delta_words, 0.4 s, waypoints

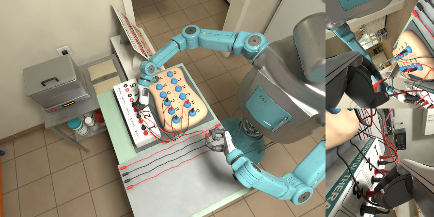R -171 929 468, -56 79 -23, 25 -10 -96, 0, tips 13 36 124, 16 56 126, 6 45 63. L 152 791 264, -84 39 38, -42 -2 -91, 1, tips 18 -34 106, 19 -56 106, 7 -45 63. Base. Camera 1896, -3 89 45, 100 3 0

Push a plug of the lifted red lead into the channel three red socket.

R left 1 down 2 tipaway 0 open 13t503490500i499512499m500499510 L right 0 close 1t500492497i503511492m500500500 B500500500
